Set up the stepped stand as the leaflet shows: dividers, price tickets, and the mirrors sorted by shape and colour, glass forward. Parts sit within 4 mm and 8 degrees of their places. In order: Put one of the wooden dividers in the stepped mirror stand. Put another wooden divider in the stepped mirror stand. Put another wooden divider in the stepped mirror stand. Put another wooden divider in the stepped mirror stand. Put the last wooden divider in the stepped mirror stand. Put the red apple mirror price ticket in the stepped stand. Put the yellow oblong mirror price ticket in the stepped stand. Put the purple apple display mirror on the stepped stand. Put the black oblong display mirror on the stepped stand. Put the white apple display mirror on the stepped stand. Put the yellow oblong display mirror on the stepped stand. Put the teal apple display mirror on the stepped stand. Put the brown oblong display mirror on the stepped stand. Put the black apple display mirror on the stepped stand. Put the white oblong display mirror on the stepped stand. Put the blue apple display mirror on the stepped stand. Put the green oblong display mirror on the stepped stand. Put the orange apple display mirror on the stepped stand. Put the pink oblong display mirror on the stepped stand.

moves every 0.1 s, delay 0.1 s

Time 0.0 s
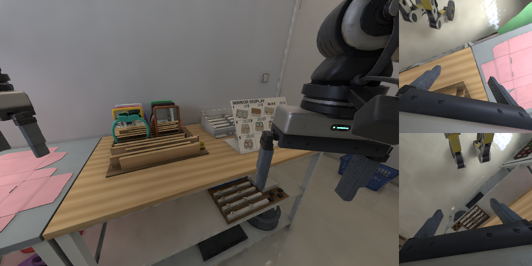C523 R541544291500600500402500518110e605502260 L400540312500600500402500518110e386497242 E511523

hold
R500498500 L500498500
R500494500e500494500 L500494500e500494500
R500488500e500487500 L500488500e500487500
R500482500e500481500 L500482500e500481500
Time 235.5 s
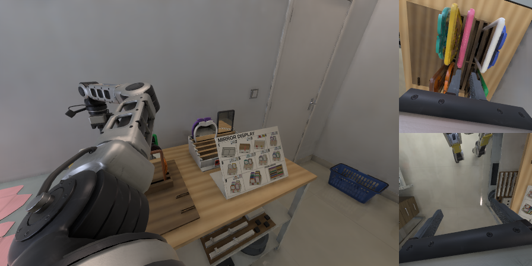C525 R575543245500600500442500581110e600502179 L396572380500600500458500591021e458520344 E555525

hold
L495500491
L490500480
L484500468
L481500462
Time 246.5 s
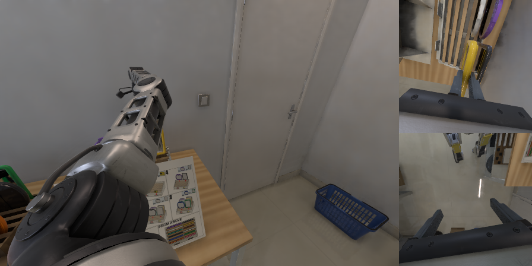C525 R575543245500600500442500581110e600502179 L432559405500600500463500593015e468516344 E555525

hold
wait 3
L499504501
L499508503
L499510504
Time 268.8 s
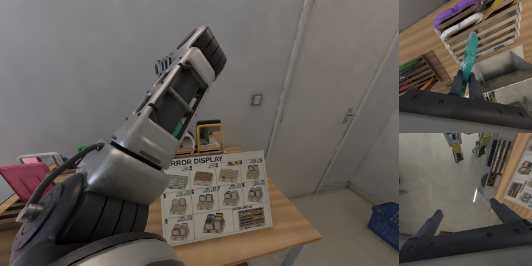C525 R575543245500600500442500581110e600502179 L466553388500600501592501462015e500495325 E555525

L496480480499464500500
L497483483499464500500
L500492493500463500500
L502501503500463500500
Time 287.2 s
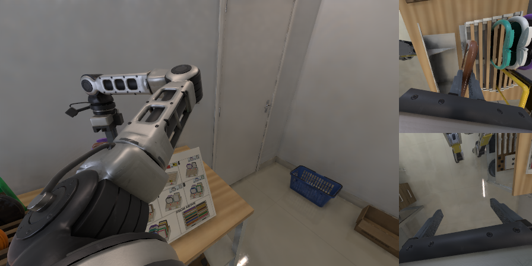C525 R575543245500600500442500581110e600502179 L423565358500600499477501597015e490509338 E555525

L538495540501489499500
L533495543500487499500
L525495547500486500500
L514496551500487500500
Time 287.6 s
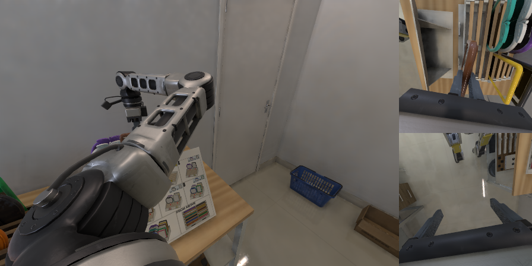C525 R575543245500600500442500581110e600502179 L438563376500600499461501592015e498513337 E555525

L503497552501489500500
L493498546501492500500
L488499538501495499500
L488500527
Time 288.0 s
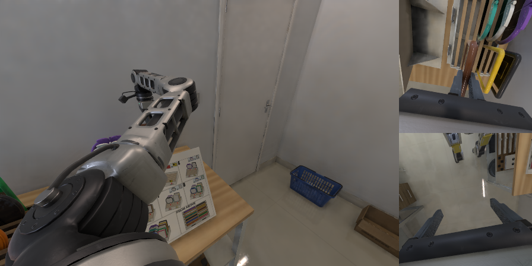C525 R575543245500600500442500581110e600502179 L439562397500600499448501586015e487516342 E555525

L490501517501499500500
L494500509
hold
hold
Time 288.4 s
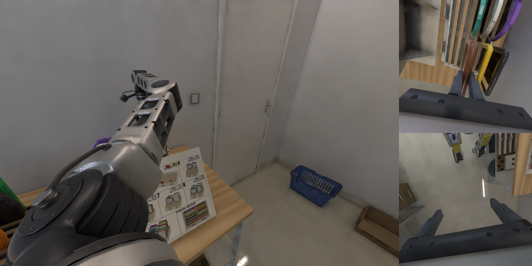C525 R575543245500600500442500581110e600502179 L436562403500600500447500585015e475518344 E555525

hold
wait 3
L499504502
L498509504
L497511504
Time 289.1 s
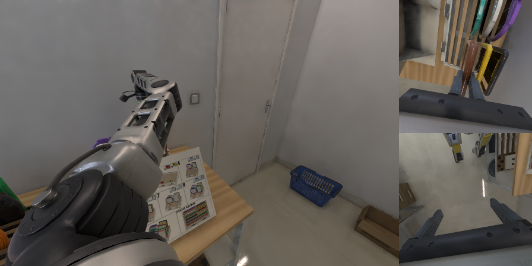C525 R575543245500600500442500581110e600502179 L435563404500600500447500585015e475518344 E555525

L498509503
L497506504
L496504505
L497506504
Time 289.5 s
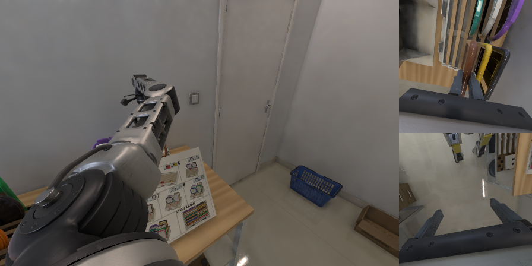C525 R575543245500600500442500581110e600502179 L434567405500600500447500585015e472521345 E555525

L499510501
L501514500
L502518499
L501519499
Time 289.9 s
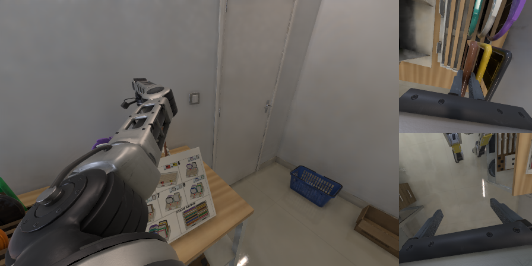C525 R575543245500600500442500581110e600502179 L433571406500600500447501585015e472523345 E555525

L500517499
L501513499
L501509499
hold
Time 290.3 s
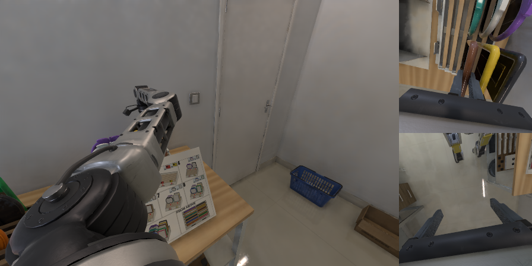C525 R575543245500600500442500581110e600502179 L434579406500600500447500585015e474526346 E555525

hold
hold
L499502500499500500511
hold
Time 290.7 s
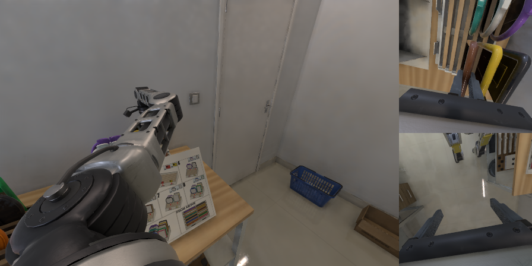C525 R575543245500600500442500581110e600502179 L434579406500600500447500585015e475527346 E555525

L499501500500500500500
hold
hold
hold
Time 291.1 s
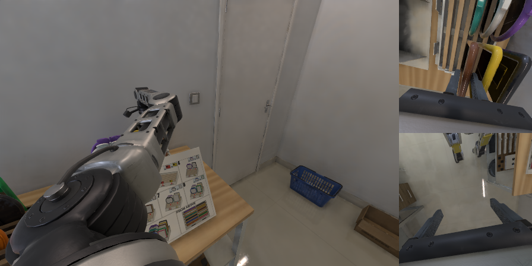C525 R575543245500600500442500581110e600502179 L434580405500600500447500585026e474527346 E555525

hold
hold
hold
hold
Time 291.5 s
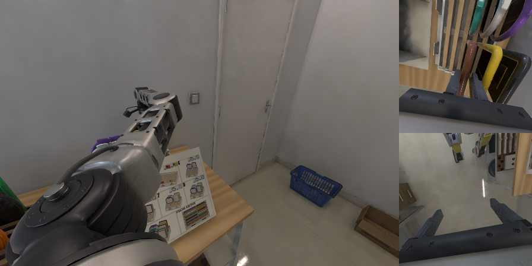C525 R575543245500600500442500581110e600502179 L434580405500600500447500585026e474527346 E555525

hold
L500490500
L500479500
L500470499
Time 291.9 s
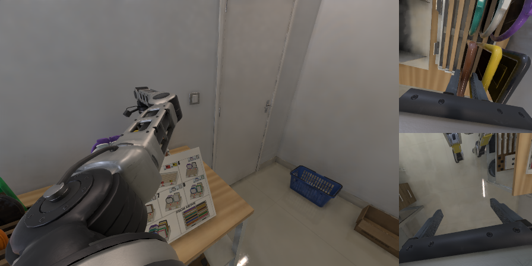C525 R575543245500600500442500581110e600502179 L434578405500600500447500585026e474526346 E555525

L498468499
L492475495
L484484490
L473493483
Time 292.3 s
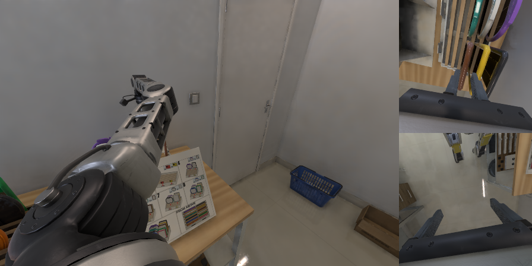C525 R575543245500600500442500581110e600502179 L432566405500600500447500585026e472520345 E555525

L464500478
L462508477
L466514479
L474516484
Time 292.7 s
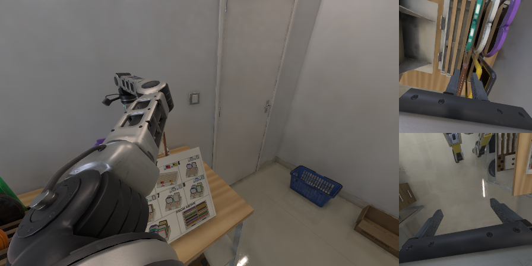C525 R575543245500600500442500581110e600502179 L419566396500600500447500585026e468519344 E555525

L482515489
L491509494
hold
hold
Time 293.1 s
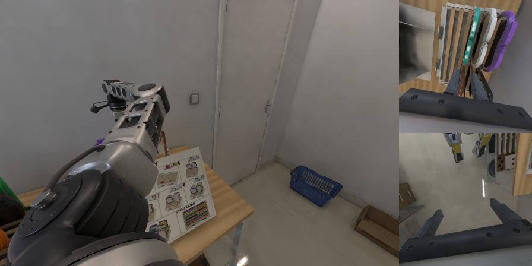C525 R575543245500600500442500581110e600502179 L411571391500600500447500585026e466521345 E555525

hold
B497500501
B487500502
B474500503
B461500505
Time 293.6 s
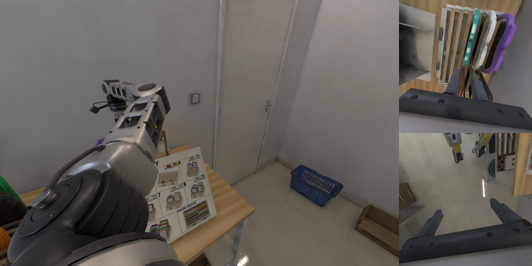C525 R575543245500600500442500581110e599502178 L410571391500600500447500585026e465520344 E555525

B451500506
B443499507
B438499508
B436499509
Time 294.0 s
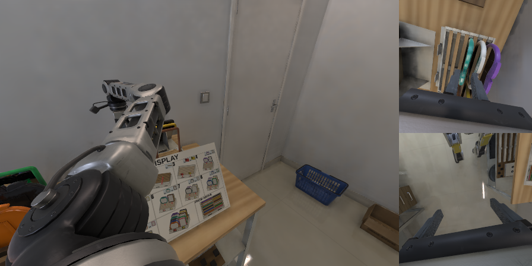C525 R575543245500600500442500581110e600502179 L411571391500600500447500585026e466521344 E555525

B438500508
B443500507
B451500506
B460500505
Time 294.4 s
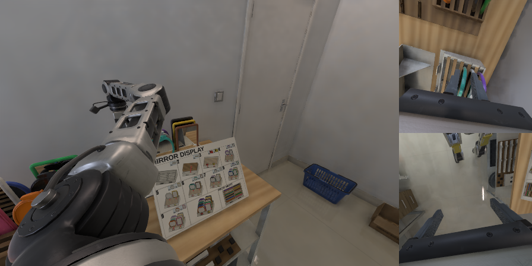C525 R575543245500600500442500581110e601502179 L411571391500600500447500585026e466521345 E555525

B472500504
B486500502
hold
hold
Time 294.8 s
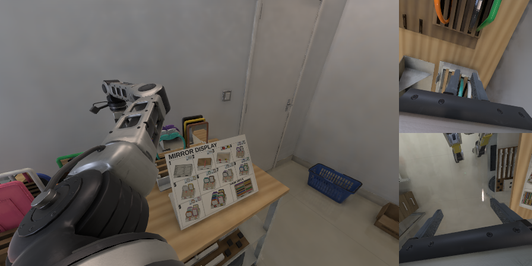C525 R575543245500600500442500581110e601502179 L411571391500600500447500585026e467521345 E555525

hold
hold
hold
hold
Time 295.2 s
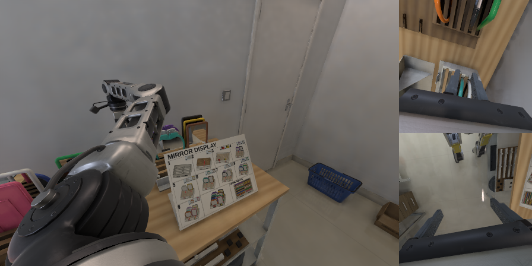C525 R575543245500600500442500581110e600502179 L411571391500600500447500585026e466521345 E555525

L499500499
L491501494
L481502487
L469504480500501500500
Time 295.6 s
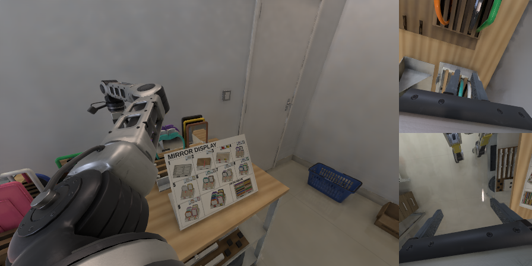C525 R575543245500600500442500581110e600502179 L408572389500600500447500585026e465521345 E555525

L460505474500502500500
L455506471
L455506470500501500496
L455506470500502500500
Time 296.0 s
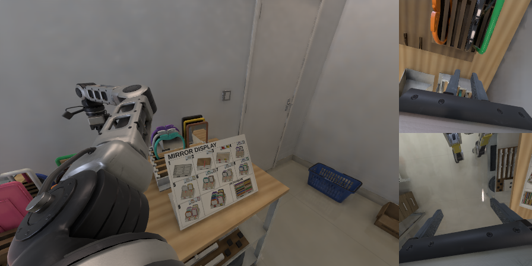C525 R575543245500600500442500581110e600502179 L391574378500600500449500586025e456521344 E555525

L456505471
L461505475500501500500
L468504479
L476503485500501501500
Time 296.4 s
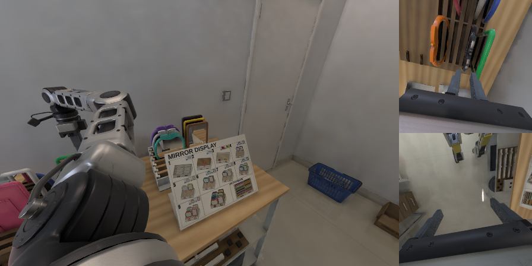C525 R575543245500600500442500581110e600502179 L374576366501600500451501587022e442525340 E555525

L484502490
L492501495
hold
hold
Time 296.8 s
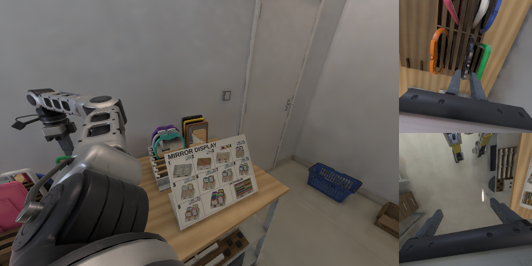C525 R575543245500600500442500581110e600502179 L368577362500600500451501587022e436528337 E555525

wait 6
L501500501
hold
hold
hold
